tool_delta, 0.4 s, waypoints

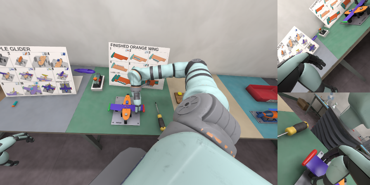R 34 533 318, 2 100 -2, 5 -2 -100, 45, tips 13 9 104, 18 66 105, 3 67 105. L -391 450 68, 0 100 -1, 0 -1 -100, 58, tips 12 -4 104, 18 -75 106, 3 -75 106. Base. Head -46 46. Camera 1382, 6 77 64, 100 -8 0

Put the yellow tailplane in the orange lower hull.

R500500500500500500507t500498500i500506500m500505500 L500500500500500500499t500500500i500500500m500500500 B500500500 E500500
